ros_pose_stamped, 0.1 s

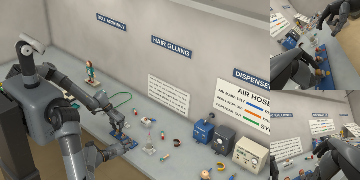R 397 -207 77, 84 32 -43, 50 -74 44, 57, tips 16 10 124, 27 84 125, 6 84 125, -13 40 66. L 480 -69 37, 3 -9 -100, -32 94 -9, 6, tips 17 -31 123, 25 -62 126, 6 -45 65, -13 -42 58. Camera -456 -1160 1334, 58 58 -58, 71 -71 -1
right_pose: {position: {x: 0.3971, y: -0.2067, z: 0.0771}, orientation: {x: 0.766, y: 0.358, z: 0.532, w: 0.042}}
right_gripper: {position: 0.0572}
right_thumb: {thumb_x: 0.0164, thumb_y: 0.0100, thumb_z: 0.1239}
right_index: {index_x: 0.0269, index_y: 0.0838, index_z: 0.1253}
right_middle: {middle_x: 0.0056, middle_y: 0.0836, middle_z: 0.1248}
right_ring: {ring_x: -0.0131, ring_y: 0.0402, ring_z: 0.0665}
left_pose: {position: {x: 0.4800, y: -0.0694, z: 0.0371}, orientation: {x: -0.160, y: 0.986, z: -0.045, w: 0.007}}
left_gripper: {position: 0.0059}
left_thumb: {thumb_x: 0.0167, thumb_y: -0.0309, thumb_z: 0.1234}
left_index: {index_x: 0.0248, index_y: -0.0616, index_z: 0.1259}
left_middle: {middle_x: 0.0056, middle_y: -0.0450, middle_z: 0.0647}
left_ring: {ring_x: -0.0135, ring_y: -0.0422, ring_z: 0.0582}

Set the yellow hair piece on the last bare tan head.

right_pose: {position: {x: 0.3974, y: -0.2064, z: 0.0770}, orientation: {x: 0.766, y: 0.358, z: 0.532, w: 0.042}}
right_gripper: {position: 0.0571}
right_thumb: {thumb_x: 0.0163, thumb_y: 0.0102, thumb_z: 0.1239}
right_index: {index_x: 0.0267, index_y: 0.0840, index_z: 0.1253}
right_middle: {middle_x: 0.0056, middle_y: 0.0837, middle_z: 0.1248}
right_ring: {ring_x: -0.0133, ring_y: 0.0400, ring_z: 0.0659}
left_pose: {position: {x: 0.4808, y: -0.0688, z: 0.0365}, orientation: {x: -0.160, y: 0.986, z: -0.045, w: 0.007}}
left_gripper: {position: 0.0082}
left_thumb: {thumb_x: 0.0168, thumb_y: -0.0296, thumb_z: 0.1234}
left_index: {index_x: 0.0248, index_y: -0.0636, index_z: 0.1259}
left_middle: {middle_x: 0.0056, middle_y: -0.0450, middle_z: 0.0646}
left_ring: {ring_x: -0.0132, ring_y: -0.0414, ring_z: 0.0589}
